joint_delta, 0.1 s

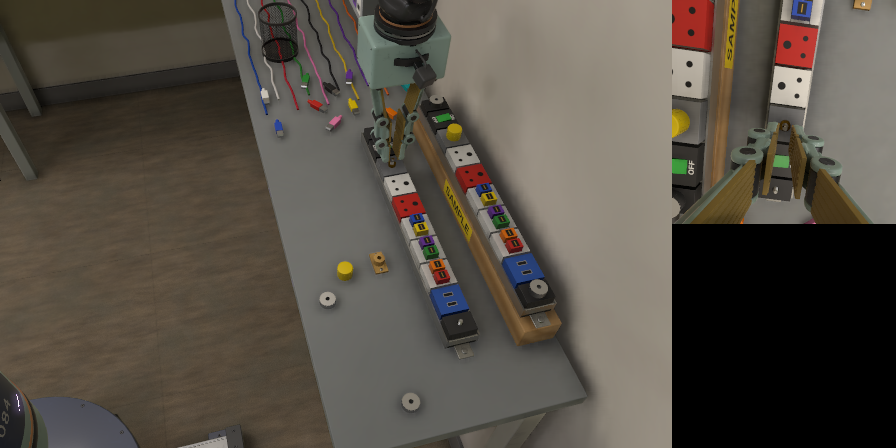R joints -18 42 93 0 45 -72, 825 256 73, 1 0 -100, -100 0 -1, 15. Torso joints 28. Base. Camera 532 -459 817, 16 60 -78, 97 -25 1

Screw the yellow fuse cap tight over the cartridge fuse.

R513479536500485467519 B500500500
